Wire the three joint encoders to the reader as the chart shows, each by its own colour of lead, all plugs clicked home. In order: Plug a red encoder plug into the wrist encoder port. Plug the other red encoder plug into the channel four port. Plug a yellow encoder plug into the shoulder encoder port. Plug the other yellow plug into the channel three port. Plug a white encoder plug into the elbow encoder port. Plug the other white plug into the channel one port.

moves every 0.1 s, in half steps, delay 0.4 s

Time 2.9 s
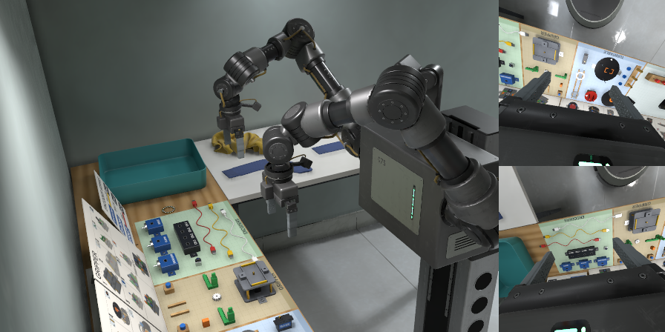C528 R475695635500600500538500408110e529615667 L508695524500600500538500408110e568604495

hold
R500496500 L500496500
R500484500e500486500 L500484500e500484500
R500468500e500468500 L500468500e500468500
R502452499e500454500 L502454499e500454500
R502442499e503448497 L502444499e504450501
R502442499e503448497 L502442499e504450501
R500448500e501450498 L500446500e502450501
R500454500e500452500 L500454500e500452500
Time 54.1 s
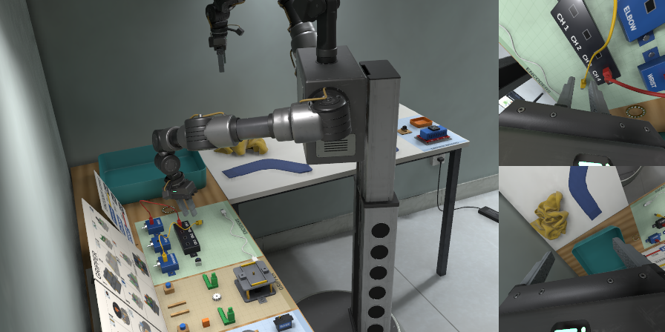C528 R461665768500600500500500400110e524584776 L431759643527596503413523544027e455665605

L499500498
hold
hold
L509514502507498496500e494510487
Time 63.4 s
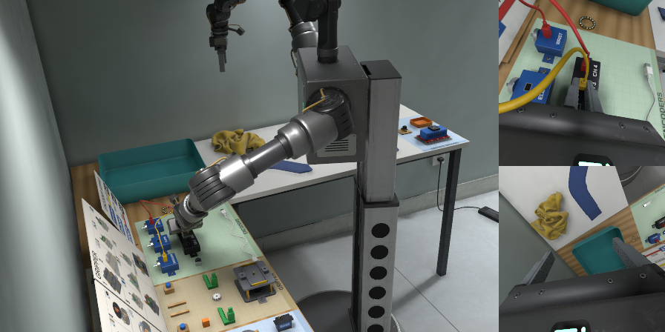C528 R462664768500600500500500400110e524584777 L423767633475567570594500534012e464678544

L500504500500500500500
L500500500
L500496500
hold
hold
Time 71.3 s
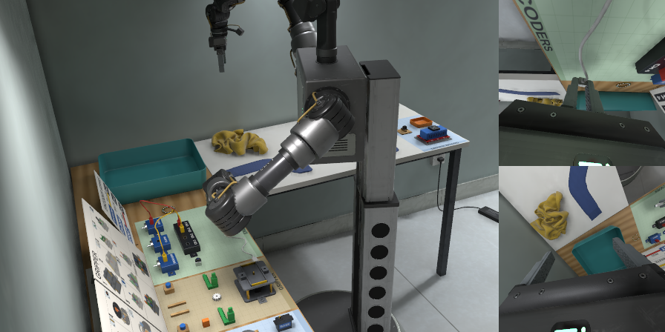C528 R461665768500600500500500400110e524584777 L453762657476576560403484482015e472700551

L472478427466524512500e477438494
L470480430467524514500e479440498
L470482436467526514500
L467488447467526514500
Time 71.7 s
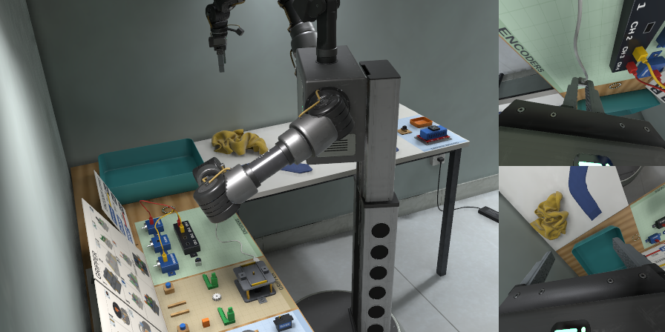C528 R461665768500600500500500400110e524584777 L448758643477585547404473502015e466687548

L464492459467524514500
L463498474467524514500
L461500482467524514500
L461502489467524514500
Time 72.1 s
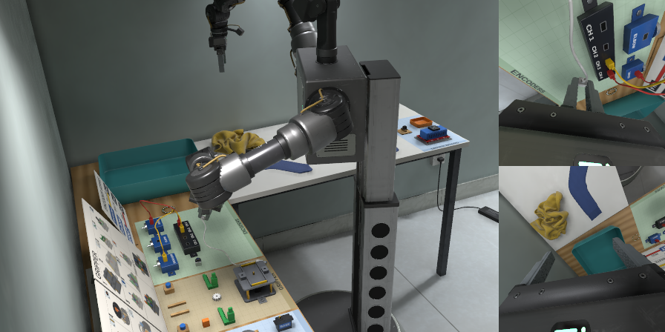C528 R461665768500600500500500400110e524584777 L443754630476591532409467524015e462676547

L461502489469524516500
L460502491469524516500
L459502489469524516500
L460502491467524514500
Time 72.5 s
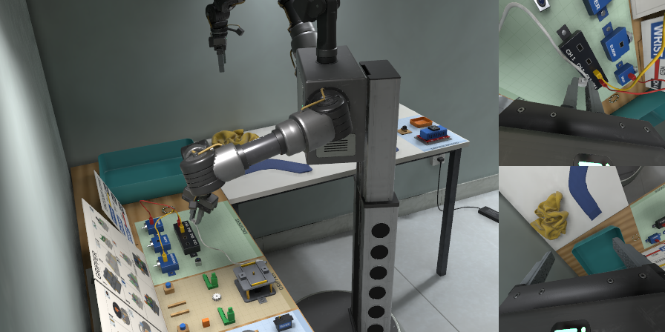C528 R461665768500600500500500400110e524584777 L436754624471594517418467546015e458670554

L460502491467524514500
L460502493467526514500
L460500493469526516500
L460500493469524516500e494490550
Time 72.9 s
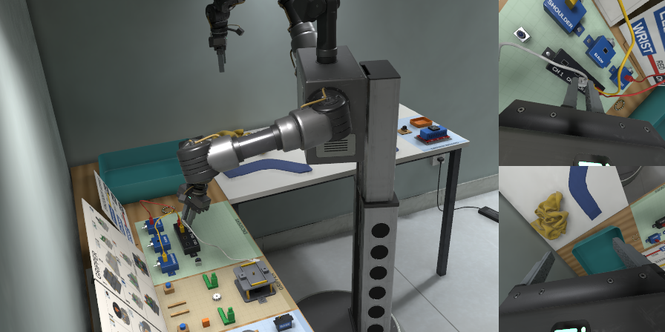C528 R461665768500600500500500400110e524584777 L428754622463593503430470565015e455667564

L460500491469524516500e496490549
L458502494469522514500
L459504496471522513500
L460510498476518511500
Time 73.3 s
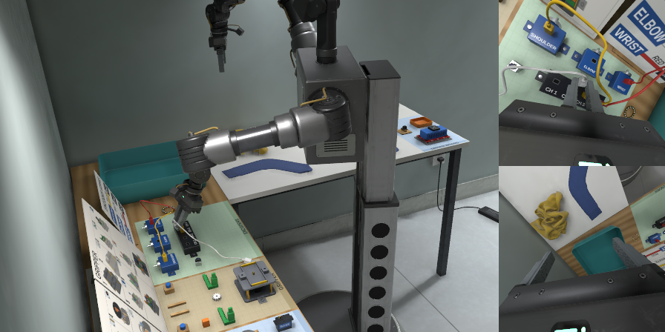C528 R461665768500600500500500400110e524584777 L420755621454588490445480581015e453665573

L462516499482514510500
L463526503489508505500
L466530506495506504500
L476522505
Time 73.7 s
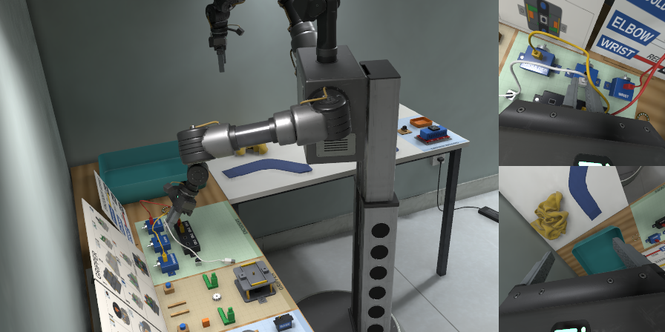C528 R461665768500600500500500400110e524584777 L412755619444581481459493591015e452664583

hold
hold
hold
hold
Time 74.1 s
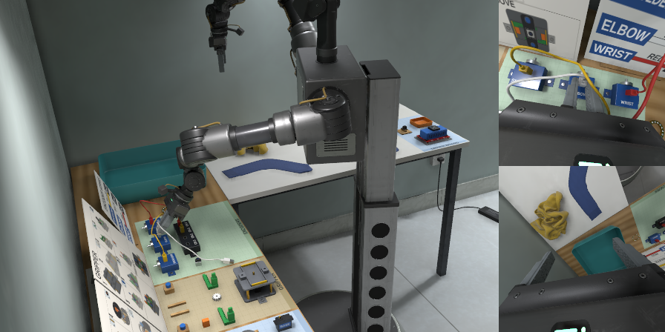C528 R461665768500600500500500400110e524584777 L405759620439576478465500594015e453667588

hold
hold
hold
hold
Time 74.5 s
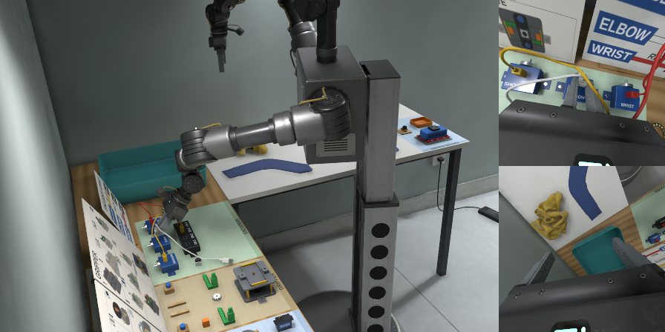C528 R461665768500600500500500400110e524584777 L404761620439576478466500594015e453668588

hold
hold
hold
hold
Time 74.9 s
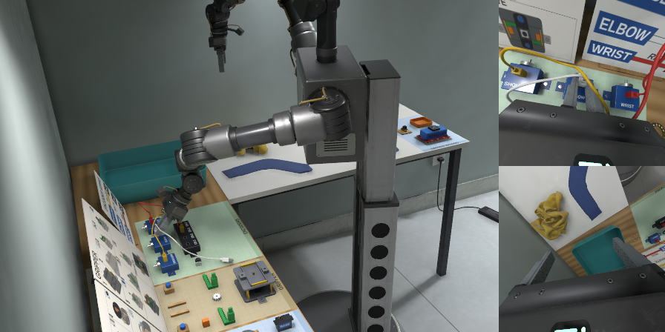C528 R461665768500600500500500400110e524584777 L404761620439576478466499594015e453668588

hold
hold
hold
hold
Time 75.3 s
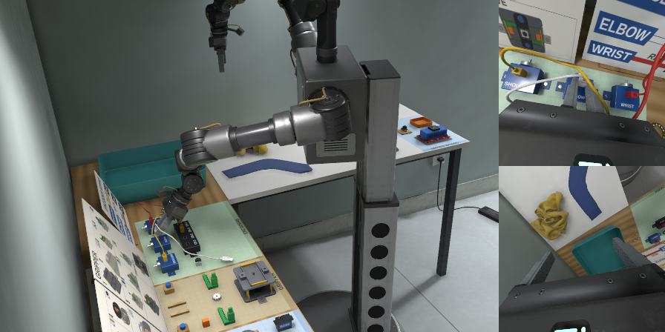C528 R461665768500600500500500400110e524584777 L404761620439576478466499594015e453668588

L500508500499500498500
L500514500
L500516500499498498500
L501512502
